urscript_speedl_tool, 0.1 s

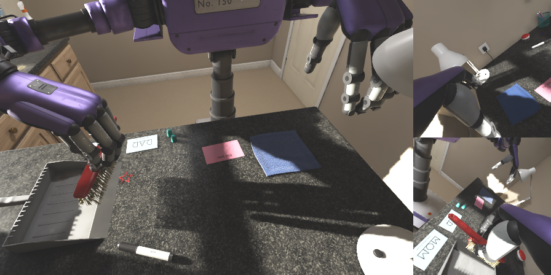R -320 395 362, 0 100 -9, 100 1 6, 30, tips 26 51 218, 36 107 219, 7 107 219, -22 106 213, -48 106 191. L 300 291 470, 0 100 0, -14 0 99, 168, tips 26 19 216, 37 -182 218, 7 -183 219, -22 -184 213, -49 -181 180. Camera 1423, -5 70 71, 100 7 0

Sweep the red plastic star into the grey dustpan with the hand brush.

speedl(in_tool([0.040, 0.101, 0.025, -0.02, -0.05, -0.25]), a=5) # right
rq_move(232) # right
set_thumb([0.000, 0.000, 0.000]) # right
set_index([0.000, 0.000, 0.000]) # right
set_middle([0.000, 0.000, 0.000]) # right
set_ring([0.000, 0.000, 0.000]) # right
set_little([0.000, 0.000, 0.000]) # right
speedl(in_tool([0.000, 0.000, 0.000, 0.00, 0.00, 0.00]), a=5) # left
rq_move(0) # left
set_thumb([0.000, 0.000, 0.000]) # left
set_index([0.000, 0.000, 0.000]) # left
set_middle([0.000, 0.000, 0.000]) # left
set_ring([0.000, 0.000, 0.000]) # left
set_little([0.000, 0.000, 0.000]) # left
